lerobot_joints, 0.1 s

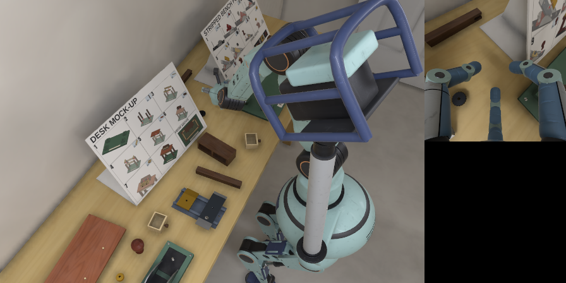R joints 11 13 135 52 -33 92, 437 -208 82, 53 -56 -64, -84 -45 -30, 48, tips 0 -32 147, 28 16 147, -27 16 146. Torso joints 226. Base. Camera -40 721 1167, 28 -52 -80, -88 -48 1
{"j1.pos": 11.5, "j2.pos": 13.4, "j3.pos": 135.0, "j4.pos": 51.5, "j5.pos": -32.7, "j6.pos": 92.0, "grip.pos": 34, "thumb_x.pos": 0.0, "thumb_y.pos": -32.2, "thumb_z.pos": 146.6, "index_x.pos": 27.9, "index_y.pos": 15.8, "index_z.pos": 146.5, "middle_x.pos": -27.0, "middle_y.pos": 15.9, "middle_z.pos": 146.1, "t1.pos": 226.3, "forward.pos": 0.0, "left.pos": 0.0, "turn_left.pos": 0.0}

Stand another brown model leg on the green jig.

{"j1.pos": 15.8, "j2.pos": 13.8, "j3.pos": 129.3, "j4.pos": 42.6, "j5.pos": -18.8, "j6.pos": 96.9, "grip.pos": 33, "thumb_x.pos": 0.0, "thumb_y.pos": -32.0, "thumb_z.pos": 146.6, "index_x.pos": 28.0, "index_y.pos": 15.5, "index_z.pos": 146.9, "middle_x.pos": -27.1, "middle_y.pos": 15.9, "middle_z.pos": 146.0, "t1.pos": 226.3, "forward.pos": 0.0, "left.pos": 0.2, "turn_left.pos": 0.0}
